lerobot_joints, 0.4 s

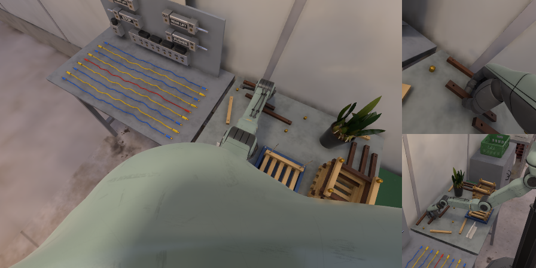R joints 39 36 47 -2 -46 4, 658 -445 21, 0 0 -100, 75 -66 0, 13, tips 21 43 148, 28 75 148, 5 74 147, -14 48 80. Torso joints 779. Base. Camera 91 -12 878, 43 -8 -90, -19 -98 0
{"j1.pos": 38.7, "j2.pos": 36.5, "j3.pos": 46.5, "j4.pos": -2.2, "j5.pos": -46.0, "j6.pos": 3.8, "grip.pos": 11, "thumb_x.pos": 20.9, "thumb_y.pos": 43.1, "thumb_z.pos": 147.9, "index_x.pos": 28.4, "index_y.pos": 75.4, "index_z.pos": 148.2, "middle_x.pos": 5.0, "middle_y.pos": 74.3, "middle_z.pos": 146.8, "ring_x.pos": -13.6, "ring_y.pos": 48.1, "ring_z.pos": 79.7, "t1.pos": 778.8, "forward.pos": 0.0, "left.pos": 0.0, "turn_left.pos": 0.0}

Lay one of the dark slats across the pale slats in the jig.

{"j1.pos": 38.7, "j2.pos": 34.7, "j3.pos": 60.3, "j4.pos": -1.9, "j5.pos": -58.1, "j6.pos": 3.3, "grip.pos": 0, "thumb_x.pos": 21.9, "thumb_y.pos": 58.9, "thumb_z.pos": 142.5, "index_x.pos": 28.2, "index_y.pos": 68.2, "index_z.pos": 146.0, "middle_x.pos": 5.8, "middle_y.pos": 68.3, "middle_z.pos": 143.9, "ring_x.pos": -12.8, "ring_y.pos": 48.1, "ring_z.pos": 79.9, "t1.pos": 778.8, "forward.pos": 0.3, "left.pos": 0.0, "turn_left.pos": 0.0}
